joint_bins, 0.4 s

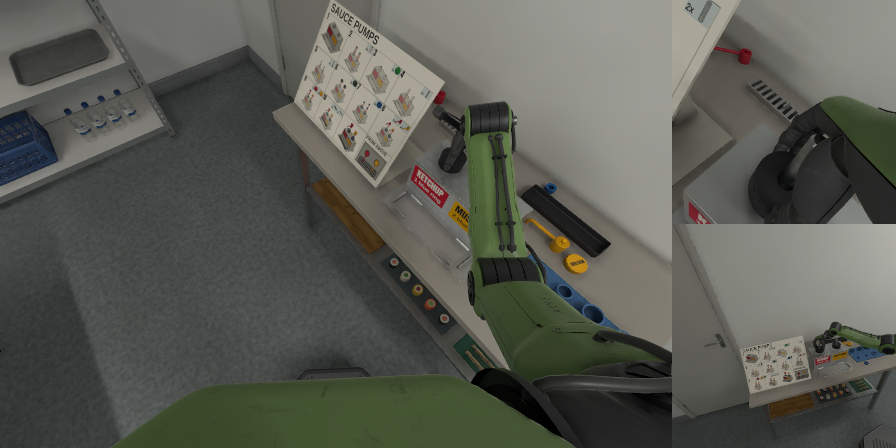R joints 31 15 78 -77 40, 640 -308 161, 5 16 -99, 76 -65 -6, 52, tips 9 12 124, 26 77 125, 9 81 124, -10 43 56. Torso joints 799. Base. Camera 118 -2 757, 50 -2 -87, -4 -100 0

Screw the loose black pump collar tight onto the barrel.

128 128 128 128 128 131 115 89 140 131 146 132 131 148 133 128 128 128 128 128 128 128
